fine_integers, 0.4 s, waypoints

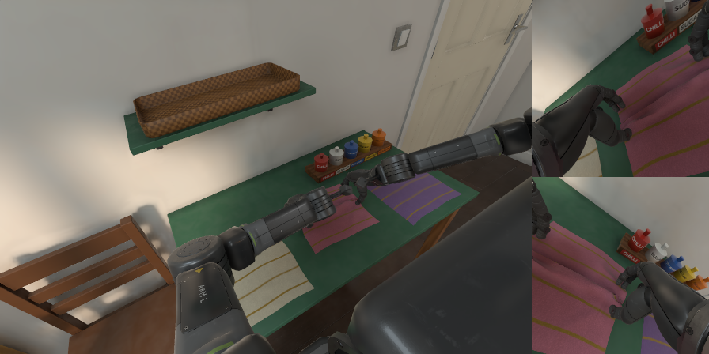R 440 -304 782, 2 7 -100, 100 -7 2, 42, tips 15 19 124, 23 76 126, 7 75 125, -10 40 66, -21 39 59. L 453 -108 782, 2 -8 -100, -100 8 -2, 42, tips 15 -18 125, 24 -75 126, 6 -75 125, -10 -40 66, -21 -39 60. Base. Camera 46 190 1416, 69 -30 -66, -48 -87 -10
43976,-30369,78218,-22745,-21122,-992,4191,1512,1860,12402,2340,7554,12556,652,7548,12546,-1010,4034,6584,-2138,3911,5941,45349,-10780,78159,21028,-22775,1021,4188,1477,-1833,12455,2403,-7525,12563,613,-7518,12531,-959,-3984,6599,-2108,-3874,5979,0,0,0

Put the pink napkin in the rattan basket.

44085,-30498,76456,-22743,-21124,-994,4182,1525,1863,12404,2337,7561,12554,656,7555,12542,-1011,4030,6551,-2112,3914,5944,45274,-10863,76406,21034,-22781,1032,4191,1494,-1867,12456,2405,-7531,12582,617,-7525,12527,-964,-3998,6533,-2089,-3874,5981,5,3,1
